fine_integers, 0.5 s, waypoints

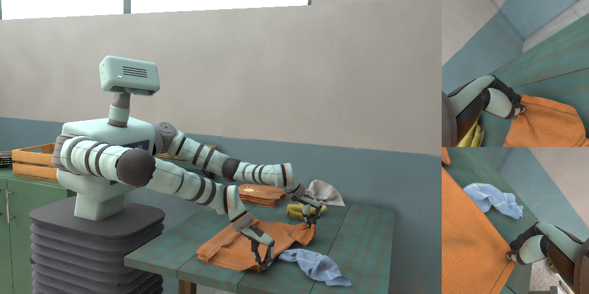R 628 -93 826, 4 0 -100, 100 0 4, 0, tips 12 32 104, 18 42 106, 4 41 105. L 694 226 849, 4 3 -100, -79 -61 -5, 0, tips 13 -31 104, 19 -42 105, 4 -38 103. Base. Camera 944 -1110 1324, -40 90 -16, 91 41 3
62807,-9334,82641,21998,22018,482,0,1240,3225,10442,1803,4213,10551,415,4146,10532,69445,22558,84868,-27763,13635,-400,0,1348,-3059,10439,1860,-4157,10536,376,-3756,10321,0,0,0

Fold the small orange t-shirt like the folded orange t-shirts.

61630,-9642,84241,21531,21570,1357,0,1865,7014,8088,1455,1597,8950,418,2776,9703,66299,22243,88868,-25746,16132,-1105,0,1812,-6903,8138,1373,-1424,8877,450,-2823,9723,75,0,1
